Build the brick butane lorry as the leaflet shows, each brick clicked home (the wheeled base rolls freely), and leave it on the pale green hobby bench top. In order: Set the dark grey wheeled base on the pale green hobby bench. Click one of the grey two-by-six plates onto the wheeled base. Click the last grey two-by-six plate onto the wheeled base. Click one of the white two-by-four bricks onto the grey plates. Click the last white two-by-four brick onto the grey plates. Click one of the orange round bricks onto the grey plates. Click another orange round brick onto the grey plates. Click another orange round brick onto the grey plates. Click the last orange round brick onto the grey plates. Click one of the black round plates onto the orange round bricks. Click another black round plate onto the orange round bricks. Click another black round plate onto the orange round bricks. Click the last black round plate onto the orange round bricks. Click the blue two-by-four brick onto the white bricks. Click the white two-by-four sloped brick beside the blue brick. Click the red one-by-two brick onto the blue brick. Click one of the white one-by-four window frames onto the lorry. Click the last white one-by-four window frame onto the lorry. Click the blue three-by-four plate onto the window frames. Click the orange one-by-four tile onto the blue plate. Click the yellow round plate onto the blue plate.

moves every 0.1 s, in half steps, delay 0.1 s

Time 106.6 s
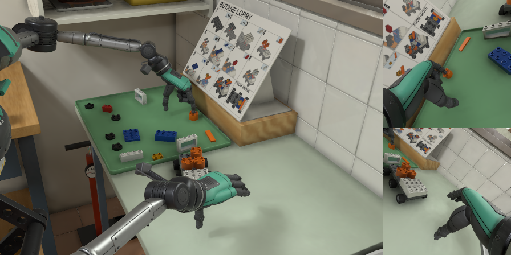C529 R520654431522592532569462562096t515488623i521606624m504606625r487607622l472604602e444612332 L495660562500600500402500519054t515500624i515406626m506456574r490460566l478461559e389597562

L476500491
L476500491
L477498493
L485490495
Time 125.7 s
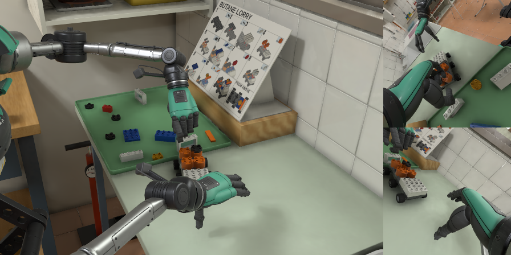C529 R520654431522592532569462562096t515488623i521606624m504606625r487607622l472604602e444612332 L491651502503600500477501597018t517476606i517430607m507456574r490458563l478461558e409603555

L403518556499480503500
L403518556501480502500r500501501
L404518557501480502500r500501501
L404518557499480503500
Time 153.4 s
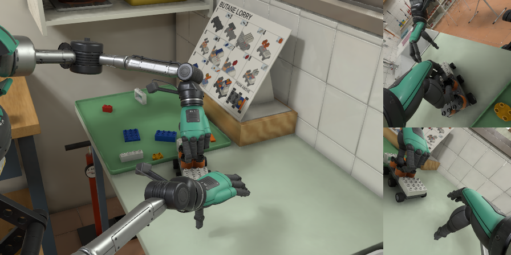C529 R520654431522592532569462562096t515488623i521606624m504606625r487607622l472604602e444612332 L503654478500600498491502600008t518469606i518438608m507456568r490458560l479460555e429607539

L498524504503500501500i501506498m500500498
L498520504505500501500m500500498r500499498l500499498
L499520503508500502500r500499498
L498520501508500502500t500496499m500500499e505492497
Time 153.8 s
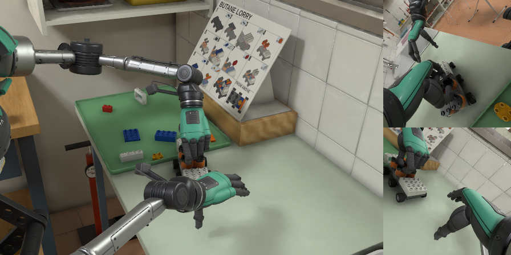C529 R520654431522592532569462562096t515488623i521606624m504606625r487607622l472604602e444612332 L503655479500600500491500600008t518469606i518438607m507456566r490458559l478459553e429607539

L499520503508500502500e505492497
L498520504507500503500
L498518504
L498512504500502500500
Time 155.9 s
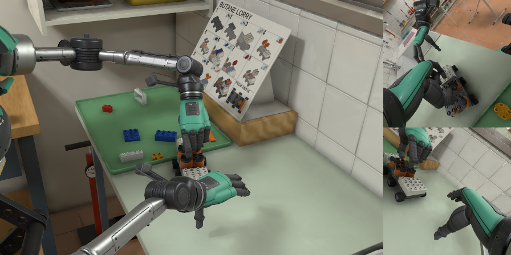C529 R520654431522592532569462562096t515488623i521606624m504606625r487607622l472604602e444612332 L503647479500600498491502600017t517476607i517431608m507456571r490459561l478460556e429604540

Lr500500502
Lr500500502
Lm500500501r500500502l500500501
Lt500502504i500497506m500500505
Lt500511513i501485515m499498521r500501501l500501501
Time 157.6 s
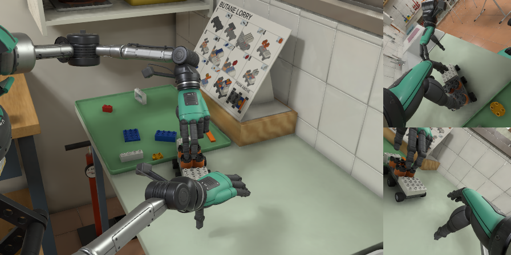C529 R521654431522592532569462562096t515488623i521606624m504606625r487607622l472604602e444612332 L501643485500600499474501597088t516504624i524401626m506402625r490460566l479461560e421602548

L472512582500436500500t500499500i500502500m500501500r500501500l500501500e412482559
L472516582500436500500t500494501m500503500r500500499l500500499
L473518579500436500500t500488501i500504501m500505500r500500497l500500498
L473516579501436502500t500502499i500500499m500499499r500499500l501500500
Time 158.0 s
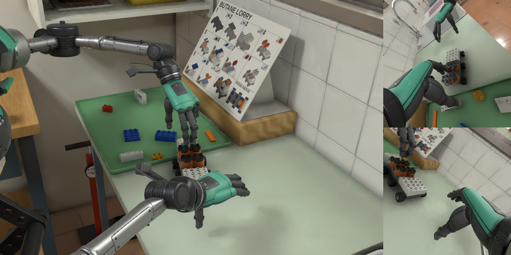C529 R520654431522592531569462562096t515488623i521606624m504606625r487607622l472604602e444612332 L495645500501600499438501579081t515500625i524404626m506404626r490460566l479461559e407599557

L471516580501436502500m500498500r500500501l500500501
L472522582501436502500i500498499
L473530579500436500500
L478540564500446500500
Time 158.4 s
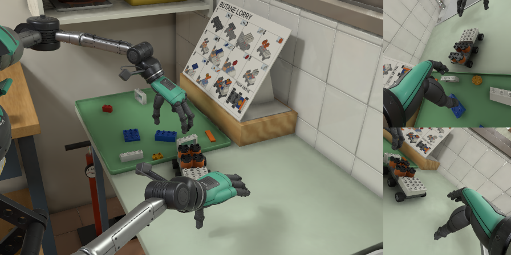C529 R520654431522592532569462562096t515488623i521606624m504606625r487607622l472604602e444612332 L489650519500600500407501537083t515502624i524404625m506404625r490460566l478461560e388596563

L484550544501462502500t500501500
L491550524501480502500
L496542509
L499526503
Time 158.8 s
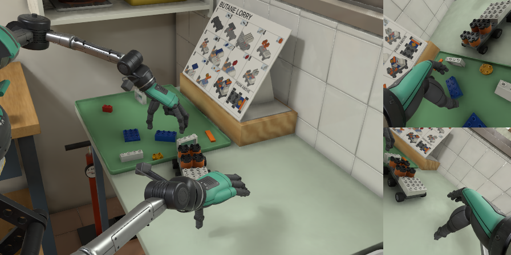C529 R520654431522592532569462562096t515488623i521606624m504606625r487607622l472604602e444612332 L486660527500600500401500514084t515503624i524404625m506404625r490460566l478461560e385597563

hold
hold
hold
L499506498t500495500i500504500m500504500
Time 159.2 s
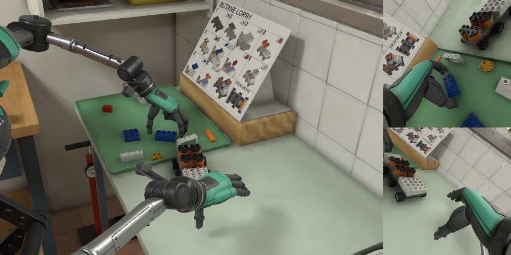C529 R520654431522592532569462562096t515488623i521606624m504606625r487607622l472604602e444612332 L486662527500600500401500514084t515503624i524404625m506404625r490460566l478461560e385597563

L499512498500498500500t500494500i500505500m500505500
Lt500494500i500505500
Lt500494500i500505500m500505500
Lt500494500i500505500m500505500
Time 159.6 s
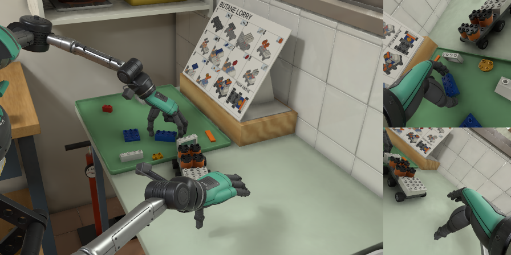C529 R520654431522592531569462562096t515488623i521606624m504606625r487607622l472604602e444612332 L486664527500600500401500513073t515497624i524409625m506408625r490460566l478461560e386597563

Lt500495500i500505500m500505500
Lt500495500i500505500m500505500
Lt500495500i500505500m500505500
Lt499500500i500505500m500505500
Lt500494500i500502500m500502499
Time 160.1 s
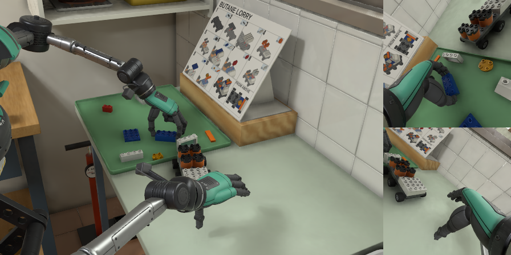C529 R520654431522592532569462562096t515488623i521606624m504606625r487607622l472604602e444612332 L486664527500600500401500513061t515491624i524415625m506415626r490460566l478461560e386597563

Lt501480498i499508499m500508498r500500498l501500498
Lt503466494i499513499m500513497r500500497
Lt503464492i499517498m500516496l501500497
Lt503464492i499519498m500518496r500500497
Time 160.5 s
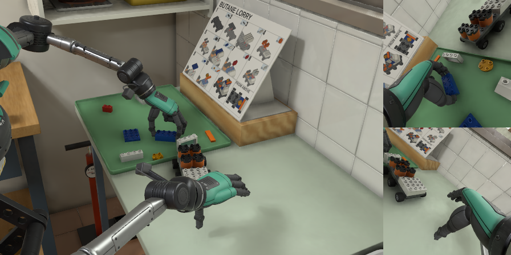C529 R520654431522592532569462562096t515488623i521606624m504606625r487607622l472604602e444612332 L486664527500600500401500513058t515489624i524416625m506416625r490460564l479461558e386597563

L500496500r500500497l501500497
L500478500
L501456495t502464492r500500497l500500498
L510438473500496500500l500500498
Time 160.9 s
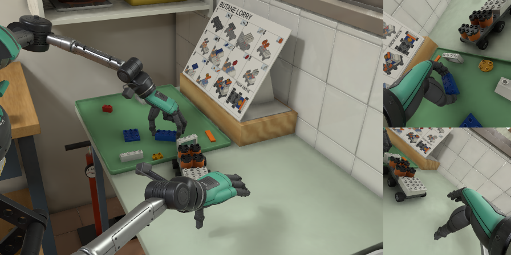C529 R520654431522592531569462562096t515488623i521606624m504606625r487607622l472604602e444612332 L486661527500600500401500513058t516489624i524416625m507416625r490460561l479461555e385597563

L519436447500492500500
L530446422500488500500r500499498l500499498e557504490
L535462407500486500500e578506482
L537474399500486500500
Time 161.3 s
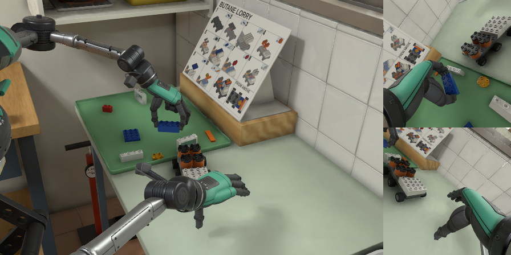C529 R520654431522592531569462562096t515488623i521606624m504606625r487607622l472604602e444612332 L489650517500600500400500508058t515489624i524417625m507416625r490460559l479461553e392597562

L535482395500486500500t503464492r499499499l500499499
L537484394500486500500
L537486394500484500500
L537486394500484500500r500499499l500499499
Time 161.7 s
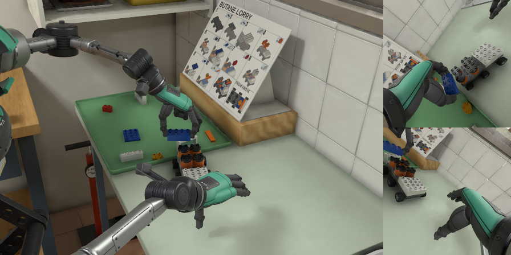C529 R520654431522592531569462562096t515488623i521606624m504606625r487607622l472604602e444612332 L497646496500600500400500498058t515489624i524417625m507416625r490459557l478459552e411600555

L536488397500486500500e588504429
L534498405500488500500e576502429
L528510418500488500500e561506434
L517524446
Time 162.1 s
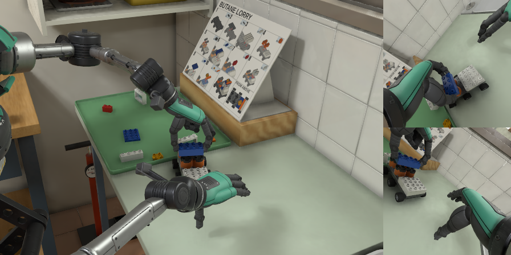C529 R521654431522592531569462562096t515488623i521606624m504606625r487607622l472604602e444612332 L506644473499600500401499486058t515489624i524417625m507416625r490458556l478458551e433602537

L508530474499496498500
L501526495
L500514500t504464492r500499500
hold
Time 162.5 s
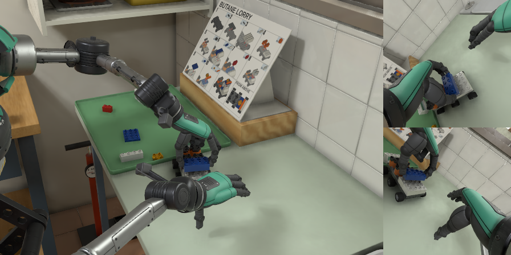C529 R520654431522592531569462562096t515488623i521606624m504606625r487607622l472604602e444612332 L508649468499600500401499483058t515489624i524417625m507416625r490458556l478458551e434605534

hold
L498500501
hold
hold
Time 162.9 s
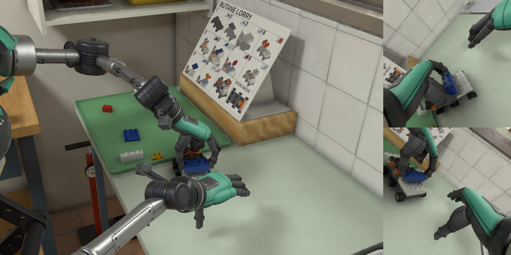C529 R520654431522592532569462562096t515488623i521606624m504606625r487607622l472604602e444612332 L508650468500600499401499483058t516489624i524417625m507416625r490457556l478458551e434605534

hold
L500500500498502501500
L498502501498502504500
L498504501
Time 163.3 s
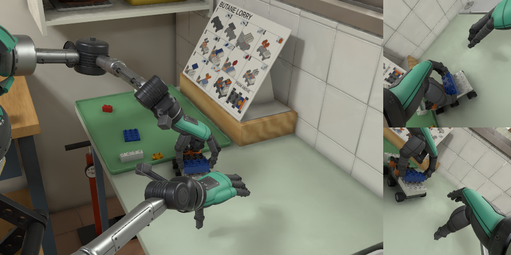C529 R520654431522592532569462562096t515488623i521606624m504606625r487607622l472604602e444612332 L508650468498600499401498484058t516489624i524417625m507416625r490457556l478458551e434605534

L500504500
L500506500
L500506500
hold
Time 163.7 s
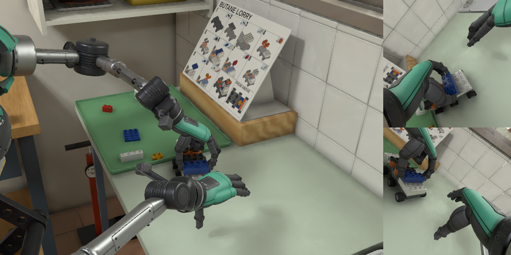C529 R520654431522592532569462562096t515488623i521606624m504606625r487607622l472604602e444612332 L508651468498600498401498484058t516489624i524416625m507416625r490457556l478458551e434605534

hold
L498512501
L498522501
L498528501
L498532501
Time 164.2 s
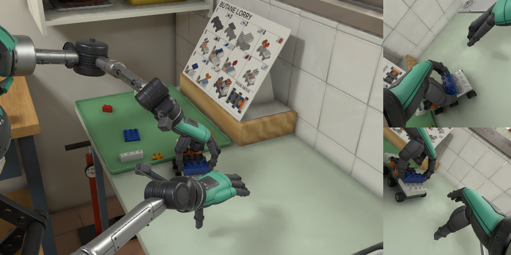C529 R520654431522592532569462562096t515488623i521606624m504606625r487607622l472604602e444612332 L508652468499600498401499484057t516489624i524417625m507417625r490457556l478458551e434606534

L501530502499500505500
L499526503501500509500t502464492
hold
hold
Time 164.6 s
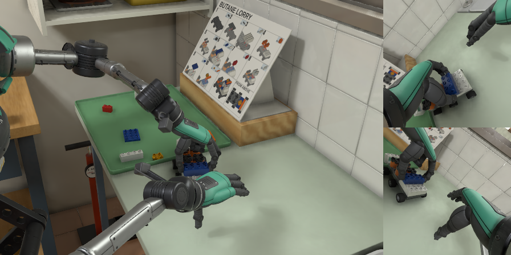C529 R520654431522592532569462562096t515488623i521606624m504606625r487607622l472604602e444612332 L508653467498600498401497484057t516489624i524417625m507417624r490457556l478458551e434607534

L498518504499500503500
L498510504501500502500
L498504504500498500500
L498498501502498499500
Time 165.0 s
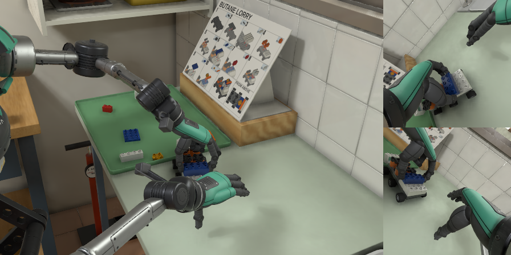C529 R520654431522592532569462562096t515488623i521606624m504606625r487607622l472604602e444612332 L508653468497600498401497484057t516489624i524417625m507417624r490457556l478458551e434606534

hold
hold
hold
L499498498t501472495i499514499m499513498
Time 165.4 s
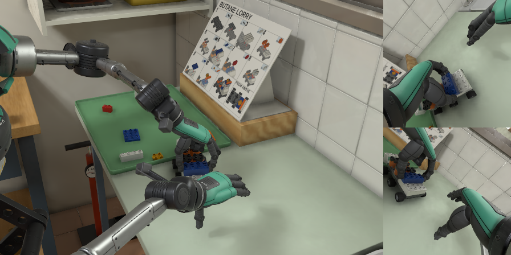C529 R520654431522592532569462562096t515488623i521606624m504606625r487607622l472604602e444612332 L508652468498600499401498484058t516489624i524417625m507417625r490457556l478458551e434606534

Lt500490500i500505500m500505500
L500496500t500501500i500499500m500499500
L500492500t500501500i500499500
L498474501500502500500t500501500i500498500m500498500
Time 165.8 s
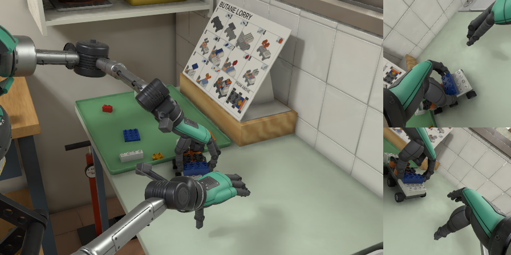C529 R520654431522592532569462562096t515488623i521606624m504606625r487607622l472604602e444612332 L508652468498600499401498484061t515491625i524416625m507415625r490457556l478458551e434606534

L497454502500508500500t500501500i500498500m500498500e499476510
L486450511500526500500t500506500i500495500m500495500r500501501l500501501e484472528
L475462520500546500500t500510500i500490500m500489500r500502504e465478547
L469482526500558500500t500511500i499489500m500489500l501502505
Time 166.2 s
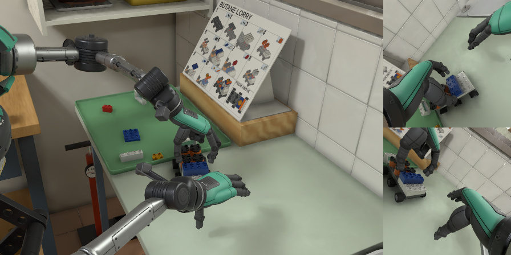C529 R521654431522592532569462562096t515488623i521606624m504606625r487607622l472604602e444612332 L506644469498600499400498496069t515495625i524411626m507411625r490458557l478459551e430602540

L467496527500562500500t500506500i499494500m500494500r500501507l501501504
L464506526500564500500l501501506
L464510526500566500500r500501504
L464510526500566500500r500500502l500501503
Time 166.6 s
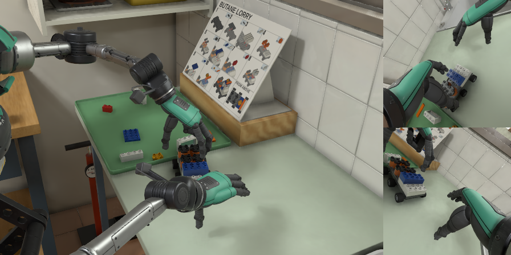C529 R520654431522592532569462562096t515488623i521606624m504606625r487607622l472604602e444612332 L498643474498600500409498541085t515503625i523403626m507403625r490459564l479460557e420601549

L467510527500564500500r500500502l500500502
L467510527500564500500
L465510528500566500500
L465510528500566500500
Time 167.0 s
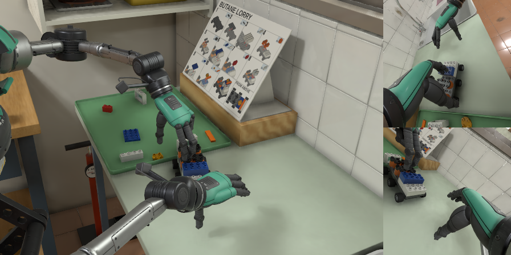C529 R520654431522592532569462562096t515488623i521606624m504606625r487607622l472604602e444612332 L492645479499600501432498574085t515503625i523403626m507403625r490460566l478461559e415602552

L464512526500566500500
L466510525500566500500
L464510526501564502500e503502498
L466510525501564502500e509500495
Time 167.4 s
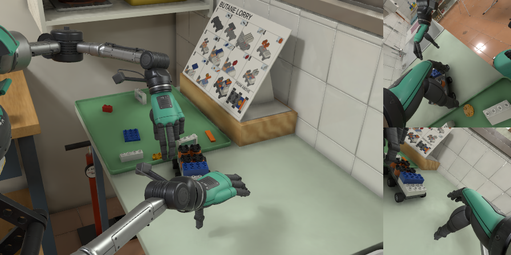C529 R520654431522592532569462562096t515488623i521606624m504606625r487607622l472604602e444612332 L484647485500600501479499598085t515503625i523403626m507403625r490460566l478461560e412603553

L466510525501566502500e512502493
L464510526498566501500
L464510526500566500500
L464510526501566502500
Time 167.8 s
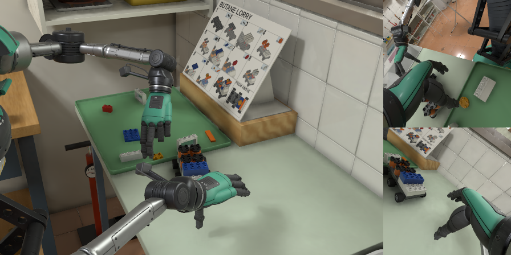C529 R520654431522592531569462562096t515488623i521606624m504606625r487607622l472604602e444612332 L477649490500600500520500598085t515503625i523403626m507403625r490460566l478461560e414604553

L466508525501566502500
L466510525501564502500
L466510525503564501500
L464514526503566501500e510496494
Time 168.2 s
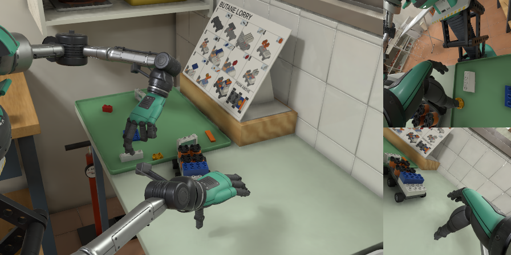C529 R520654431522592532569462562096t515488623i521606624m504606625r487607622l472604602e444612332 L469651496500600500567500575085t515503625i523403626m507403625r490460566l478461560e417606550

L465518523501564502500
L472528519501552502500
L479536515500538500500
L489538509500520500500
